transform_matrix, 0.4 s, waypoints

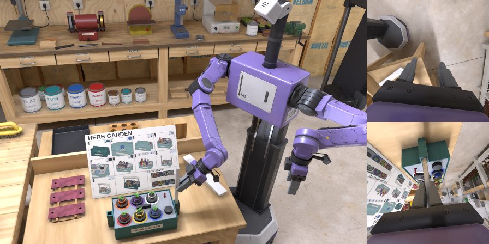R 643 22 168, 61 -37 -71, 52 86 0, 13. L 430 386 313, 0 0 -100, 85 53 0, 54. Base. Camera 1294 637 1152, -59 -56 -59, -71 71 4
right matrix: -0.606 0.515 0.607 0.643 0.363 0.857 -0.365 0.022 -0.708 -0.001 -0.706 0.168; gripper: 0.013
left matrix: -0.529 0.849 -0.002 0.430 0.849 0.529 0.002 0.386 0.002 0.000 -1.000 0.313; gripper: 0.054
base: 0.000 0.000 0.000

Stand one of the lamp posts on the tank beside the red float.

right matrix: -0.605 0.515 0.607 0.643 0.363 0.857 -0.365 0.023 -0.708 0.000 -0.706 0.149; gripper: 0.007
left matrix: -0.529 0.849 -0.002 0.430 0.849 0.529 0.002 0.386 0.003 -0.001 -1.000 0.313
